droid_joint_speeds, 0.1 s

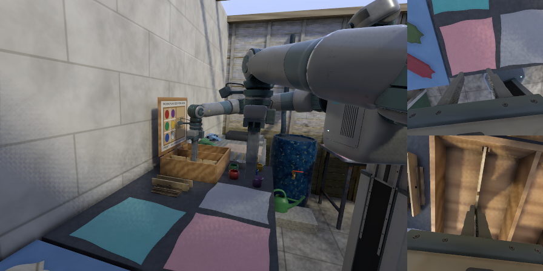R joints 79 45 -87 87 -97 85 -122, 664 -319 73, 0 1 -100, -27 -96 -1, 4. L joints 91 49 -80 126 -83 98 -118, 481 220 229, 0 0 -100, -27 -96 0, 59. Torso joints 710. Base. Camera 598 725 409, 2 -98 -19, -100 -3 4

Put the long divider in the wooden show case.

[-0.02, -0.02, 0.00, -0.05, -0.01, -0.02, -0.03, 1.00, 0.00, 0.00, 0.00, 0.00, 0.00, 0.00, 0.00, 0.54, 0.000, 0.000, 0.000, 0.00]
